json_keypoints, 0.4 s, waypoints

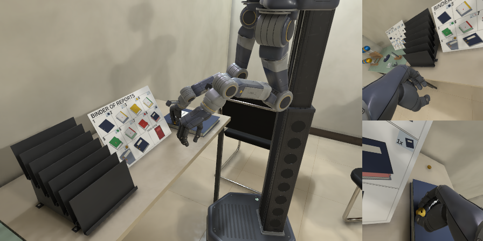R 463 -204 44, 0 0 -100, 59 -81 0, 16, tips 15 31 124, 21 62 125, 4 63 126, -13 57 122, -27 59 110. L 343 301 241, 0 0 -100, -97 -26 0, 20, tips 15 -29 124, 21 -64 126, 4 -64 125, -12 -65 122, -28 -67 109. Base. Camera 296 1095 739, 9 -88 -47, -100 -10 -1
{"right": {"points": [462.6, -203.8, 163.9, 452.1, -189.8, 43.8, 473.6, -219.0, 44.0], "thumb": [14.9, 30.8, 123.8], "index": [20.8, 61.6, 124.6], "middle": [4.1, 62.6, 125.6], "ring": [-12.9, 56.8, 121.8], "little": [-27.4, 59.1, 109.6]}, "left": {"points": [343.1, 301.4, 360.8, 323.6, 296.2, 240.9, 362.1, 306.6, 240.8], "thumb": [15.1, -29.4, 124.2], "index": [21.0, -64.2, 125.5], "middle": [4.1, -64.5, 125.3], "ring": [-12.5, -65.0, 121.7], "little": [-27.6, -67.2, 109.2]}, "base": [0.0, 0.0, 0.000]}

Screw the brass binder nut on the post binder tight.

{"right": {"points": [465.0, -204.5, 164.4, 462.3, -194.3, 44.4, 467.8, -215.3, 44.5], "thumb": [15.9, 46.8, 118.8], "index": [20.8, 54.6, 122.6], "middle": [4.5, 56.2, 123.4], "ring": [-12.9, 56.8, 121.9], "little": [-27.4, 59.9, 109.6]}, "left": {"points": [343.6, 301.8, 360.6, 324.3, 296.6, 240.7, 362.3, 306.8, 240.6], "thumb": [15.1, -29.8, 124.4], "index": [21.0, -64.7, 125.5], "middle": [4.1, -64.0, 125.5], "little": [-27.6, -67.1, 109.1]}, "base": [0.0, -0.1, -0.001]}
